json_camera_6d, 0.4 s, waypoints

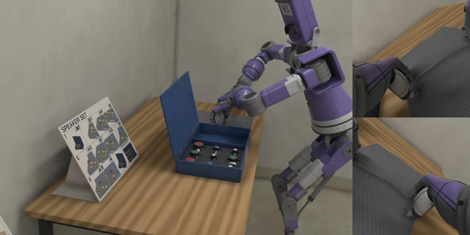R 282 -28 2464, -5 95 32, -97 -12 20, 27, tips 15 22 124, 21 64 125, 4 64 125, -12 61 122. L 233 36 2267, -4 95 32, 97 11 -21, 25, tips 14 -24 125, 21 -64 126, 4 -64 125, -12 -61 122. Base. Camera 771, 4 -95 -32
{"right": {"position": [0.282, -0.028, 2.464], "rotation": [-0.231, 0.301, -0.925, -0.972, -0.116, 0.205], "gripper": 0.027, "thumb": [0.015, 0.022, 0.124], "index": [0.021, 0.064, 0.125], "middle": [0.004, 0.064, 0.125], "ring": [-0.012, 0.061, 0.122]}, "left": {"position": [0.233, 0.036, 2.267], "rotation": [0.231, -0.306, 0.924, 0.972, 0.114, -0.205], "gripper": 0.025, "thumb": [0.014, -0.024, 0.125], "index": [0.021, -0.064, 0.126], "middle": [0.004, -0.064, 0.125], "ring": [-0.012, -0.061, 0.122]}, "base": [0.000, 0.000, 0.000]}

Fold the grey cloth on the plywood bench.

{"right": {"position": [0.282, -0.026, 2.466], "rotation": [-0.231, 0.303, -0.925, -0.972, -0.116, 0.205], "gripper": 0.012, "thumb": [0.015, 0.031, 0.125], "index": [0.021, 0.056, 0.125], "middle": [0.004, 0.057, 0.125], "ring": [-0.012, 0.051, 0.122]}, "left": {"position": [0.231, 0.040, 2.267], "rotation": [0.230, -0.303, 0.925, 0.972, 0.113, -0.205], "gripper": 0.008, "thumb": [0.015, -0.034, 0.124], "index": [0.021, -0.055, 0.125], "middle": [0.004, -0.057, 0.125], "ring": [-0.012, -0.052, 0.122]}, "base": [0.000, 0.000, 0.000]}
